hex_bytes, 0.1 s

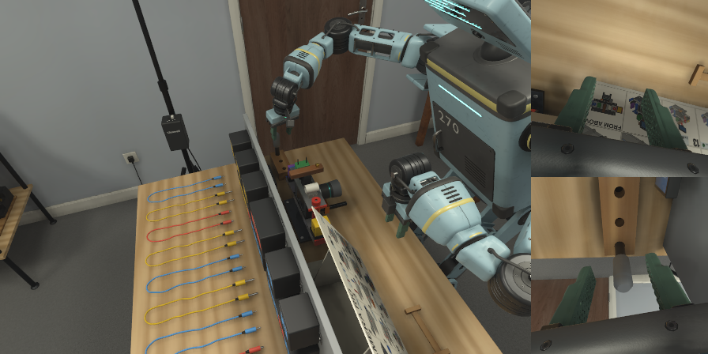R -11 754 1049, -10 98 19, -89 0 -46, 53. L 287 767 595, 0 100 0, 25 0 -97, 49. Base. Camera 937, -6 68 73, 100 9 0

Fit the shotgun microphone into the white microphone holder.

7767E88588067D57D78448008008008008008008EB800800800
